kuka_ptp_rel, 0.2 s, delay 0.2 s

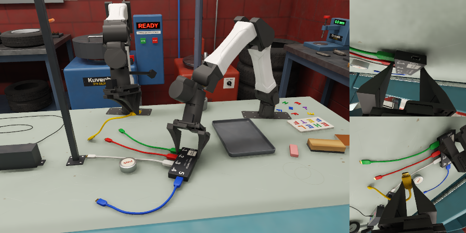R joints 13 -6 108 63 88 43, 323 -204 133, 26 9 -96, 47 86 21, 19. L joints 49 25 101 21 110 28, 394 -24 23, 59 -16 -79, 26 97 -1, 66. Camera 1056 -8 493, -89 -8 -46, -8 100 -1

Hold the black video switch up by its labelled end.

R: PTP_REL {A1 -0.15, A2 -0.01, A3 -0.06, A4 0.03, A5 -0.04, A6 0.18}
R: GRIP(9.0)
L: PTP_REL {A1 0.03, A2 -0.13, A3 -0.34, A4 1.13, A5 -0.01, A6 0.31}
L: GRIP(49.5)
